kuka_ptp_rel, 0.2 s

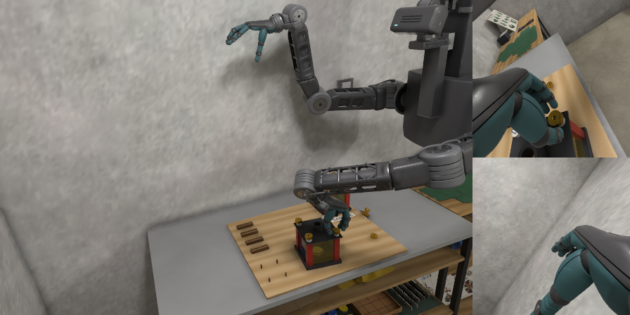R joints 88 13 -10 81 11 -94 8, 666 -286 709, 59 -6 -80, 80 -7 59, 96, tips 15 -12 123, 21 106 124, 4 106 125, -13 107 122. L joints 85 13 -102 55 122 -101 -130, 529 85 145, 0 0 -100, 99 13 0, 32, tips 15 -23 124, 24 -71 125, 6 -71 125, -10 -40 66. Torso joints 358. Base. Camera 1069 879 830, -25 -88 -39, -94 31 -10

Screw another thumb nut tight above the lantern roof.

L: PTP_REL {A1 -0.04, A2 -0.04, A3 0.03, A4 -0.39, A5 -0.09, A6 -0.18, A7 -0.30}
L: GRIP(32.5)
